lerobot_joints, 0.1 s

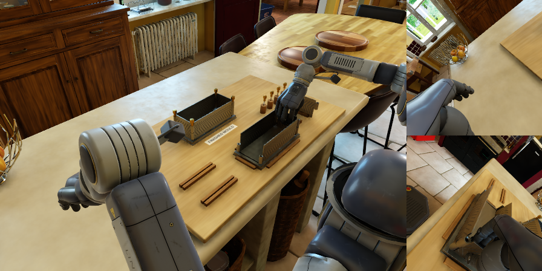R joints 72 78 -86 77 115 -87 -87, 440 -335 72, 2 1 -100, 0 100 1, 1, tips 15 38 125, 21 54 126, 4 54 125, -13 52 121, -27 52 109. L joints 86 84 -52 104 83 -93 14, 419 402 269, 0 0 -100, -100 0 0, 96, tips 15 12 123, 21 -106 124, 4 -106 125, -13 -107 122, -28 -104 102. Torso joints 615. Base. Camera 81 538 677, 54 -60 -60, -75 -66 -1
{"right_j1.pos": 72.0, "right_j2.pos": 77.8, "right_j3.pos": -86.4, "right_j4.pos": 77.3, "right_j5.pos": 114.5, "right_j6.pos": -86.7, "right_j7.pos": -86.6, "right_grip.pos": 1, "right_thumb_x.pos": 15.4, "right_thumb_y.pos": 38.1, "right_thumb_z.pos": 124.8, "right_index_x.pos": 21.4, "right_index_y.pos": 53.7, "right_index_z.pos": 125.6, "right_middle_x.pos": 4.1, "right_middle_y.pos": 53.6, "right_middle_z.pos": 124.5, "right_ring_x.pos": -12.6, "right_ring_y.pos": 52.5, "right_ring_z.pos": 121.3, "right_little_x.pos": -27.0, "right_little_y.pos": 51.8, "right_little_z.pos": 109.3, "left_j1.pos": 86.1, "left_j2.pos": 84.1, "left_j3.pos": -52.0, "left_j4.pos": 104.4, "left_j5.pos": 83.3, "left_j6.pos": -92.6, "left_j7.pos": 13.7, "left_grip.pos": 100, "left_thumb_x.pos": 15.0, "left_thumb_y.pos": 12.0, "left_thumb_z.pos": 123.1, "left_index_x.pos": 21.1, "left_index_y.pos": -105.6, "left_index_z.pos": 124.2, "left_middle_x.pos": 4.0, "left_middle_y.pos": -106.2, "left_middle_z.pos": 125.3, "left_ring_x.pos": -12.5, "left_ring_y.pos": -106.9, "left_ring_z.pos": 121.5, "left_little_x.pos": -28.1, "left_little_y.pos": -104.4, "left_little_z.pos": 102.2, "t1.pos": 614.9, "forward.pos": 0.0, "left.pos": 0.0, "turn_left.pos": 0.0}

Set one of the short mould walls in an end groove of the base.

{"right_j1.pos": 72.0, "right_j2.pos": 77.8, "right_j3.pos": -86.4, "right_j4.pos": 77.3, "right_j5.pos": 114.5, "right_j6.pos": -86.6, "right_j7.pos": -86.7, "right_grip.pos": 7, "right_thumb_x.pos": 15.4, "right_thumb_y.pos": 35.1, "right_thumb_z.pos": 124.8, "right_index_x.pos": 21.4, "right_index_y.pos": 57.3, "right_index_z.pos": 125.6, "right_middle_x.pos": 4.1, "right_middle_y.pos": 57.7, "right_middle_z.pos": 124.5, "right_ring_x.pos": -12.6, "right_ring_y.pos": 56.6, "right_ring_z.pos": 121.2, "right_little_x.pos": -27.0, "right_little_y.pos": 55.9, "right_little_z.pos": 109.3, "left_j1.pos": 86.1, "left_j2.pos": 84.1, "left_j3.pos": -51.9, "left_j4.pos": 104.4, "left_j5.pos": 83.3, "left_j6.pos": -92.6, "left_j7.pos": 13.7, "left_grip.pos": 100, "left_thumb_x.pos": 15.0, "left_thumb_y.pos": 12.0, "left_thumb_z.pos": 123.1, "left_index_x.pos": 21.1, "left_index_y.pos": -105.6, "left_index_z.pos": 124.2, "left_middle_x.pos": 4.0, "left_middle_y.pos": -106.2, "left_middle_z.pos": 125.3, "left_ring_x.pos": -12.6, "left_ring_y.pos": -106.9, "left_ring_z.pos": 121.5, "left_little_x.pos": -28.2, "left_little_y.pos": -104.3, "left_little_z.pos": 102.2, "t1.pos": 615.0, "forward.pos": -0.1, "left.pos": 0.0, "turn_left.pos": 0.0}
